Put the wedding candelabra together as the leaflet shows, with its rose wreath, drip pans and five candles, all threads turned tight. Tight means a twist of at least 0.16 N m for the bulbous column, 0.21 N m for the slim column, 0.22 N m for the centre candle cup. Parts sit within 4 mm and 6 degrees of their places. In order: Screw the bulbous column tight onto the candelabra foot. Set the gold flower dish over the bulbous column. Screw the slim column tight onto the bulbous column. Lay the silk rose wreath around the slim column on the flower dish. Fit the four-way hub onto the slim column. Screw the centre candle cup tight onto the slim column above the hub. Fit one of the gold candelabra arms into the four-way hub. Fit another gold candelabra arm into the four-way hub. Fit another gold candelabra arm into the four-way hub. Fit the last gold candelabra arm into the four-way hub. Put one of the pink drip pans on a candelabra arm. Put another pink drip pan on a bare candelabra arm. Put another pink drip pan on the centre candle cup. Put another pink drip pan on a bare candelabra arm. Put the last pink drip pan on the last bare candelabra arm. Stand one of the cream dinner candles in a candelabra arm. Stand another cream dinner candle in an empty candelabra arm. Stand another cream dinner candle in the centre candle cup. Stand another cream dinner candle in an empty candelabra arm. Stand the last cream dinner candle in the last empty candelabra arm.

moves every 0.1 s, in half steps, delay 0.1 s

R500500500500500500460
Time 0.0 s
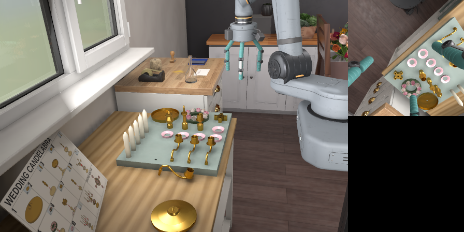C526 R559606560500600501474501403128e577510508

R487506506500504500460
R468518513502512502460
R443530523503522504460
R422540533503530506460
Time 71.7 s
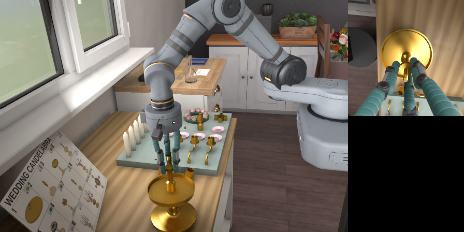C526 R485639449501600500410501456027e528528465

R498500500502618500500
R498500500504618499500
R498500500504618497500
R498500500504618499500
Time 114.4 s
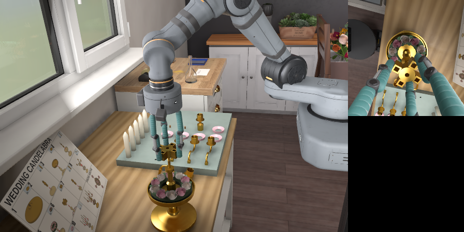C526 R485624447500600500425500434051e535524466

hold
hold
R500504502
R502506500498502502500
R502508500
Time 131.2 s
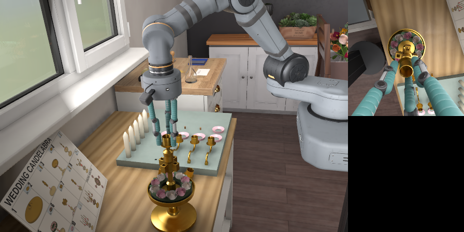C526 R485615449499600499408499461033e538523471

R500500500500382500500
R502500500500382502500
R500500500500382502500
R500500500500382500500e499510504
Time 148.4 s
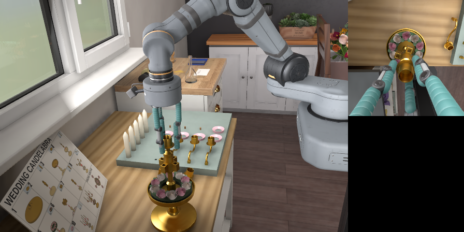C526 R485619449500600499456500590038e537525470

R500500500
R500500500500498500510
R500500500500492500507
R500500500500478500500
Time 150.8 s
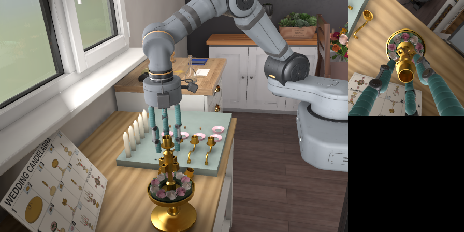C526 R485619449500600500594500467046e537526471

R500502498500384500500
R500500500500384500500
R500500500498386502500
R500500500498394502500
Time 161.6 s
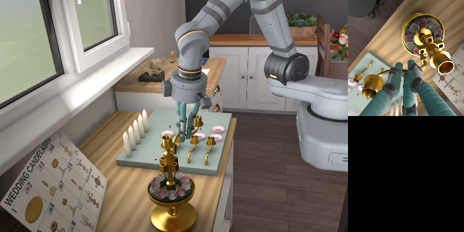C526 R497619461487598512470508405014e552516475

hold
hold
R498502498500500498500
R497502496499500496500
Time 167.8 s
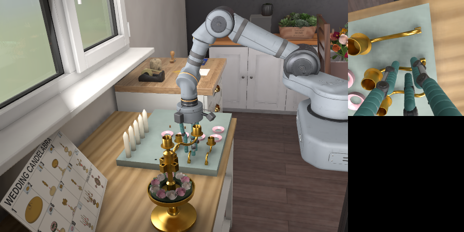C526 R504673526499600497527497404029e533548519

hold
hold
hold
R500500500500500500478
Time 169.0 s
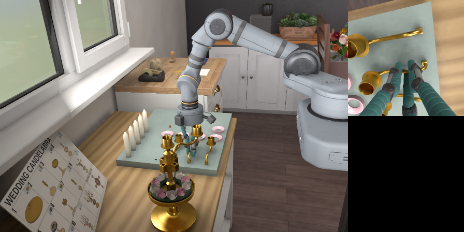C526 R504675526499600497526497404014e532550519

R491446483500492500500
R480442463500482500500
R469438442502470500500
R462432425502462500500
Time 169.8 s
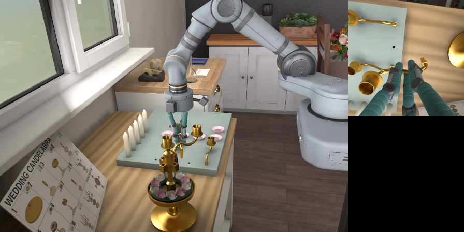C526 R493649505499600499560499420013e535533502

R457428418500458500500
R456428416502460500500
R456428416502460500500
R456430416502458500500
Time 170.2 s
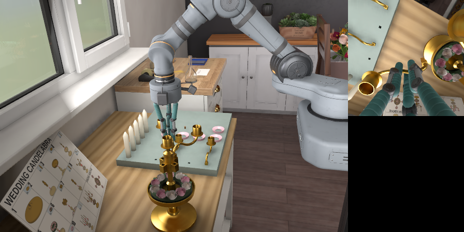C526 R483633487499600499582500442013e534528490

R457432420500458500500
R458434424500462500500
R468460438500470500500
R481494456502480500500
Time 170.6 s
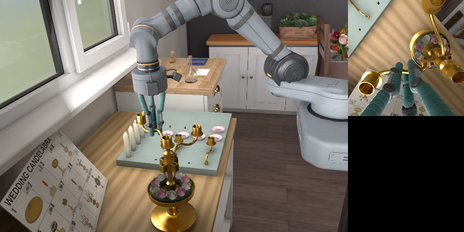C526 R474617469500600500595500470013e530527478

R496516472500490500500
R507522483
R511516492
R506506497500500502500
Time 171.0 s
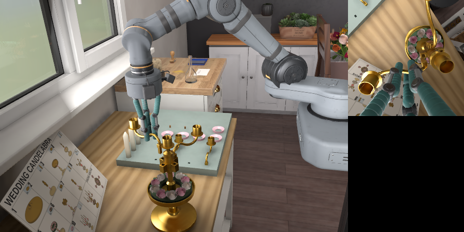C526 R472618462500600500598500479013e528528474

hold
hold
hold
hold
hold
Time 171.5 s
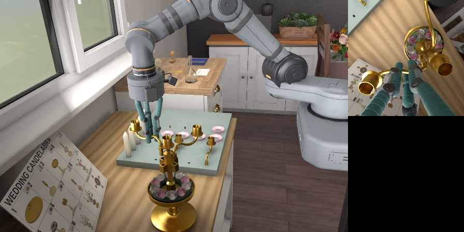C526 R473619461500600500598500479013e528528473

R502502500502498500500
R504504499
R504506497502500498500
R502506500502500498500
R500508500
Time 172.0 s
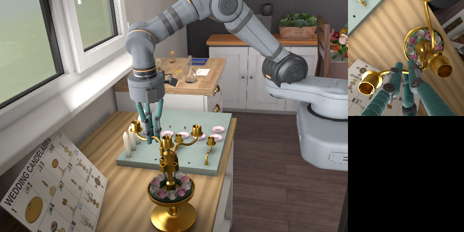C526 R474620461500600501598500480013e528528473

R500508500
R500510500
R500510500
R500510500
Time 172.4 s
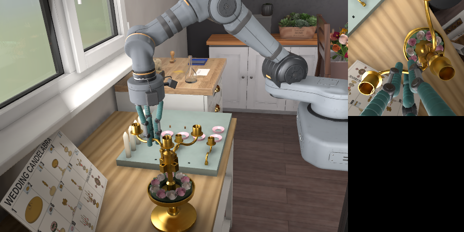C526 R474622461501600502598500480013e527529473

R500510500
R500510500
R500510502
R500510502
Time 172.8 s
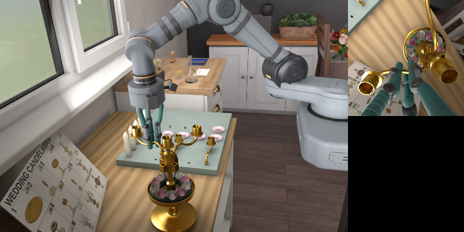C526 R474624461501600502598499480013e527530472

R500510500
R500510500e500510502
R500508500
R500504500
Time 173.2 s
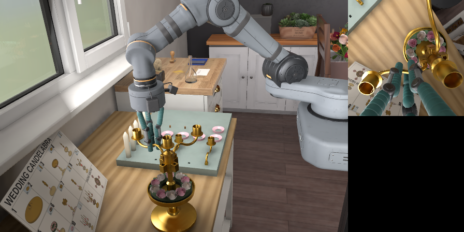C526 R474627461501600502598500480013e526531473

R500500500
hold
hold
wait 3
R500500500500500500528
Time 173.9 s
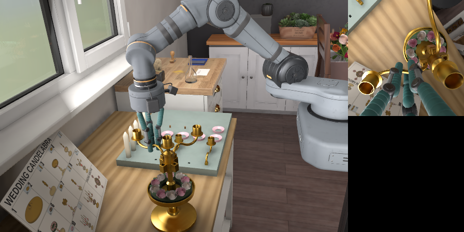C526 R474627461501600502598500480013e526532473

hold
hold
hold
hold
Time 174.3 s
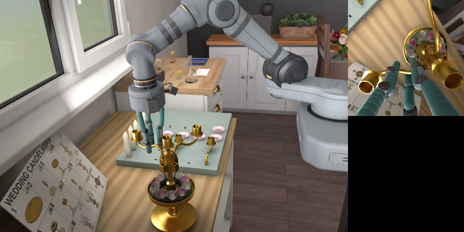C526 R474627461501600502598499480029e526532473

hold
hold
hold
R500490500
R500470500
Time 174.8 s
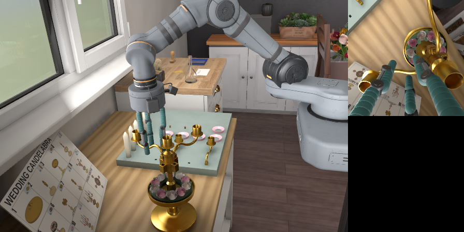C526 R474627461501600502598500480042e526532473

R506458509500502500500
R519464527500506500500
R535486553500512500500
R549514577498516500500
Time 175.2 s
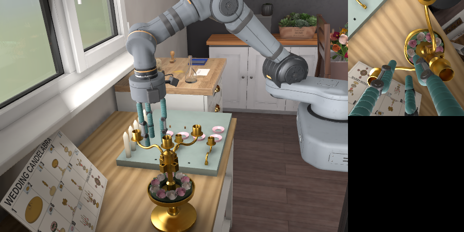C526 R475620464501600502598500478042e530528475

R558532588498518500500
R561538592498520500500
R561536592498520500500
R561536594498520500500
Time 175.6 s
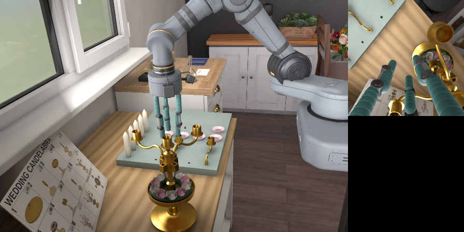C526 R487625482500600501594500465042e539524487

R559538594498520500500
R559538592498520498500
R559538590500520498500
R559538592500520500500
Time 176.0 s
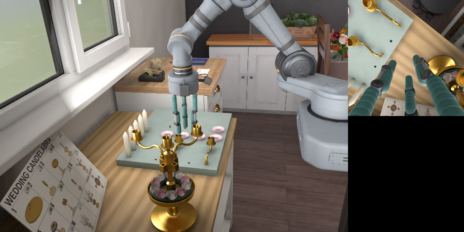C526 R501634502499600499587500451042e547523500

R561536592498520500500
R561536594498520500500
R559538592500520500500
R556542588500520498500
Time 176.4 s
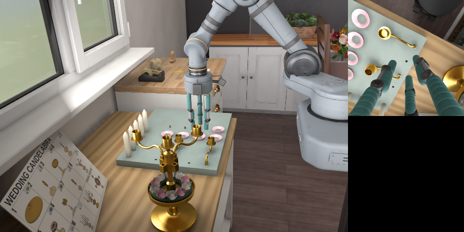C526 R514642523499600498579499439042e552524513

R548550573498516498500
R530564546500510500500
R513566520
R503552504
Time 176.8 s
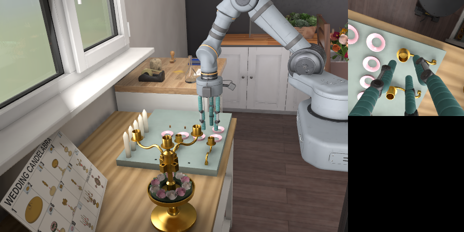C526 R524654538499600496571498430042e554531525

R498530498e491526506
R500512500
hold
hold
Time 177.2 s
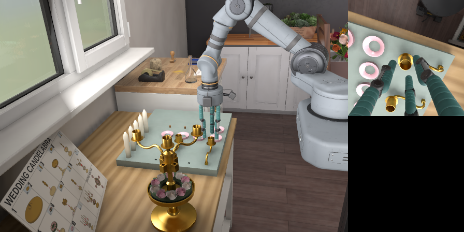C526 R524662539500600497571498430042e551537527

R498500498
hold
R500502500
R500516500
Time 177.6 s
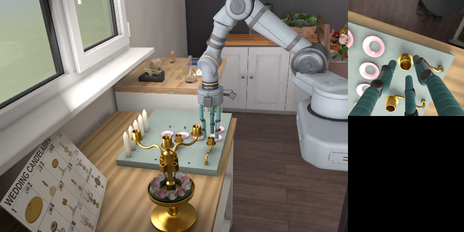C526 R524662539499600497571499430042e551536527

R498530498498500500500
R498534498
R498530502
R500518500
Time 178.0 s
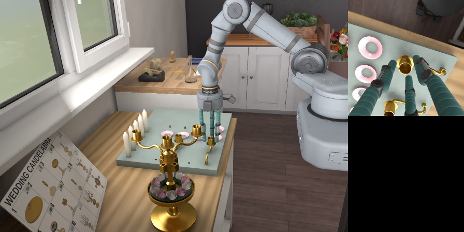C526 R524667539499600496571498430042e549541529

hold
hold
hold
R500500500500500500472
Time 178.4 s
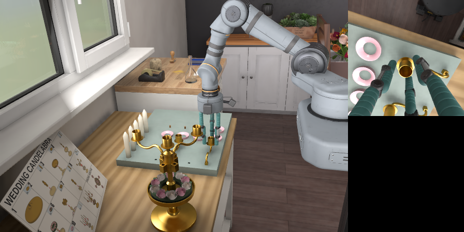C526 R524669539499600496571498430041e548542529

hold
hold
hold
hold
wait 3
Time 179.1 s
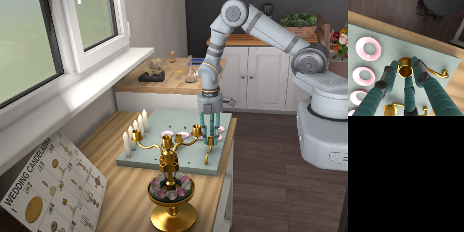C526 R524669539499600496571498430029e548542529

R500500500
hold
R500498500
R500480500
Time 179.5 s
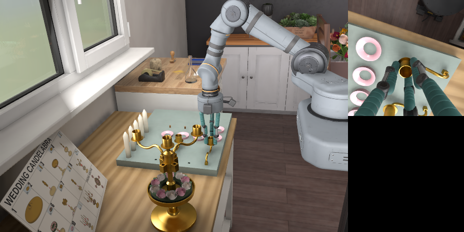C526 R524669539499600496571498430027e548542529

R500456500
R500434500
R500420500
R497404494500502500500
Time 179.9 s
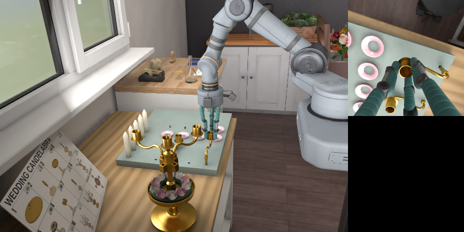C526 R524660539499600497571499430027e552536527

R494392485500508498500
R485394458500522498500
R475408433500534498500
R468426412499544496500
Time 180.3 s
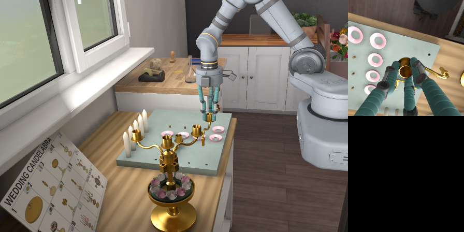C526 R523638535498600497565499424027e561522519

R464438400499552496500
R461444395499554496500
R463446394499554496500
R467446394500554498500
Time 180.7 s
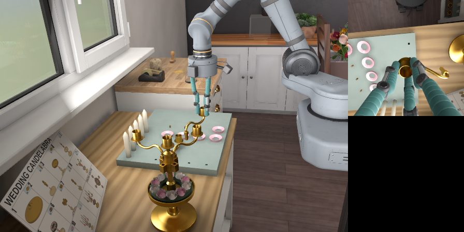C526 R515623514499600498533498406027e563515505

R471446393500556498500
R477444392500556498500
R483444393500556498500
R489446392500556498500
